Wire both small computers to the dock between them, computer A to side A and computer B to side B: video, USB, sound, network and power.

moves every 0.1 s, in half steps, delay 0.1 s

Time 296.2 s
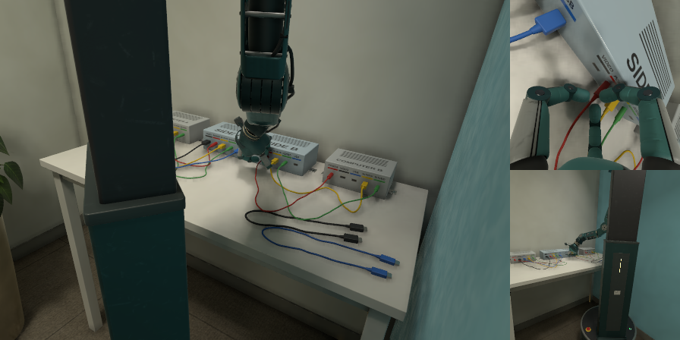C526 R514605489532577555595472484017t500482636i514508636m486508635e507529394

R496498491m497502502
R493490483t500499500i502501500m496502502
R487474476
R485458474
R490452479m501499500
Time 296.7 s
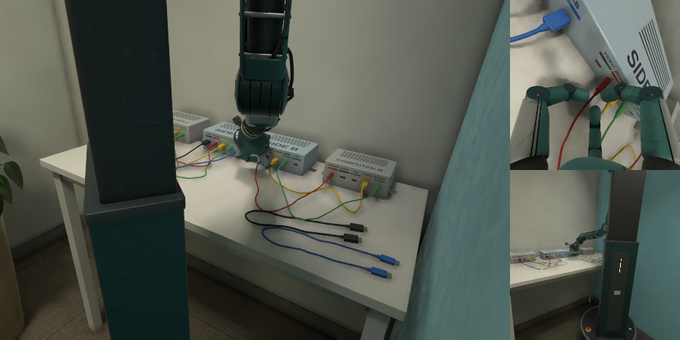C526 R512603486532577555595472484023t500482636i516509636m481511637e507530390

R493450487m503499499
R494442489
R491438483
R485452476
R485476472
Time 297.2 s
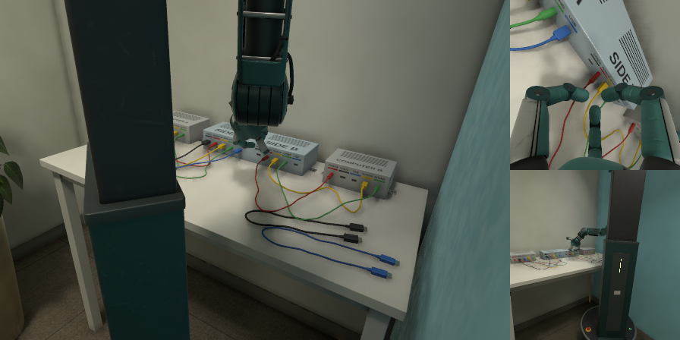C526 R510589482531577556595472484022t500481636i517510636m483510636e506531381

R490492481
R497498494
hold
hold
hold
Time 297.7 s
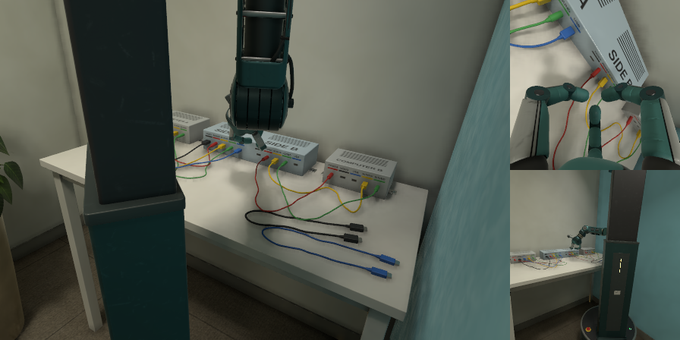C526 R508586478532577556595472484022t500481636i517510636m483510636e506531377

hold
B495500500
B485500500
B475500500
B475500500
